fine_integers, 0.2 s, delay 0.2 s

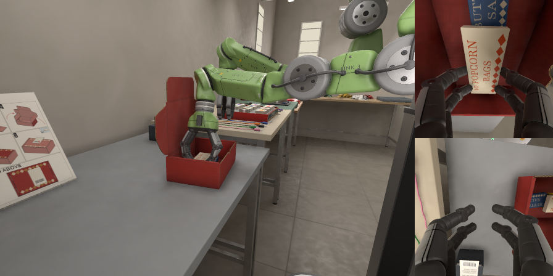R 508 -231 151, 0 1 -100, 4 100 1, 28, tips 19 -22 146, 18 22 147, -18 22 146, -18 -22 146. L 535 52 52, 0 27 -96, -100 3 1, 50, tips 18 33 146, 18 -33 146, -18 -29 146, -18 28 146. Base. Camera 344 706 300, 24 -94 -25, -97 -25 2
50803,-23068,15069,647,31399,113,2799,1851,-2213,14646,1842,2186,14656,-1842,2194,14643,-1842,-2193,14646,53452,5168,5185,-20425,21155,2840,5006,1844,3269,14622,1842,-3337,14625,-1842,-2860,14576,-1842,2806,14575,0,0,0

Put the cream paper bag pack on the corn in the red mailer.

50819,-23078,15048,649,31409,106,2808,1850,-2237,14623,1842,2171,14652,-1842,2245,14609,-1842,-2189,14615,53465,5130,4209,-20407,21176,2739,5217,1844,3377,14629,1842,-3445,14629,-1842,-2957,14587,-1842,2904,14587,4,8,4
